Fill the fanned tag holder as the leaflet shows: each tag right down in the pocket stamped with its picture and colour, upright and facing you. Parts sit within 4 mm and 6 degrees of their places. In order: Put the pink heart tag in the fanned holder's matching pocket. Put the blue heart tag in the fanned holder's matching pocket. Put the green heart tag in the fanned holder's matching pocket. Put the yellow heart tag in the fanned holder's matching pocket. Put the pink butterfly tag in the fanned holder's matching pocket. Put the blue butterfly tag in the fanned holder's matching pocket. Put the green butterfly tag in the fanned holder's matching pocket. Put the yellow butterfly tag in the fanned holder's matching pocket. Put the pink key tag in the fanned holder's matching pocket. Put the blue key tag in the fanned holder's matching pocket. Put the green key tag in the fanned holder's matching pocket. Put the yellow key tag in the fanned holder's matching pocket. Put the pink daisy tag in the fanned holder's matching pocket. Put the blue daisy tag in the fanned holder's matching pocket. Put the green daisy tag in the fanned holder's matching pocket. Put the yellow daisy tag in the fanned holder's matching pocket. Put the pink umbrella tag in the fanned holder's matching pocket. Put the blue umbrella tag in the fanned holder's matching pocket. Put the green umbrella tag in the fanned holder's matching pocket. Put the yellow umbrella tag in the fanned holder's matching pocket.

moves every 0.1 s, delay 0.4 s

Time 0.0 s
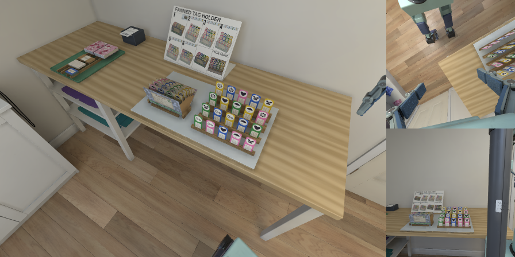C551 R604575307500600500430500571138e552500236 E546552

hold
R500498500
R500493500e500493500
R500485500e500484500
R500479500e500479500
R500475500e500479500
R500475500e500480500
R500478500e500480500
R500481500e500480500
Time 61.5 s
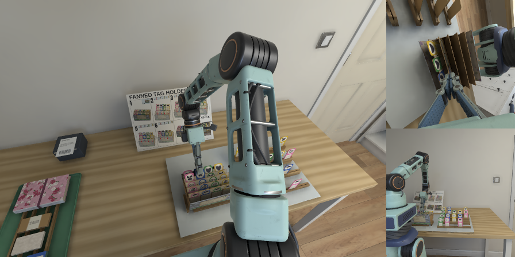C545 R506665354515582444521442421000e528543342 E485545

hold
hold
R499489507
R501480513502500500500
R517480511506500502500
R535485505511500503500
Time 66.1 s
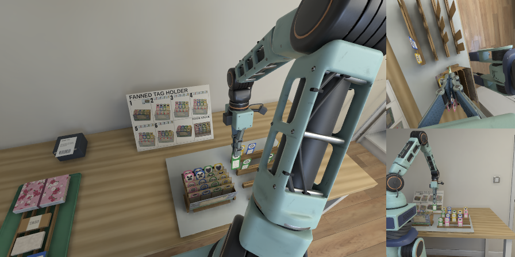C545 R539642361508595471525470408000e545517312 E485545

R476519499491500498500
R491519492
R500512492500500501500
hold
R500501501500500500500
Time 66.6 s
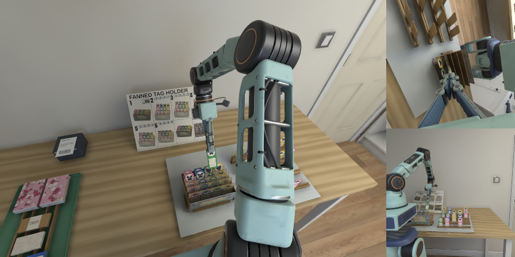C545 R516646367515582445521443421000e534537337 E485545

hold
R500501500
R500506499
R501511499
R501513496
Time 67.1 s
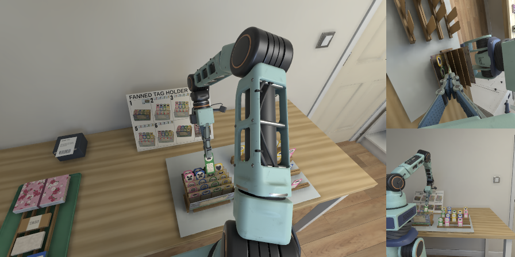C545 R515651365515581444522442421000e533541340 E485545

R502513493e505504502
R503517488
R505521485
R504520486
R503516488
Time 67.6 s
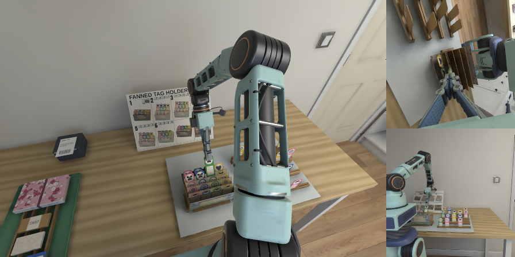C545 R515655364515581444521442422000e533542341 E485545

R502510492
R501505497500500500514
hold
hold
R500500500
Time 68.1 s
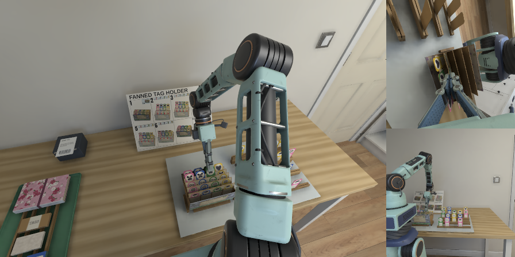C545 R517665357515581444522442421000e535544342 E485545

hold
hold
R499488508
R500477517
R512474524503500501500
R528477527506501502500
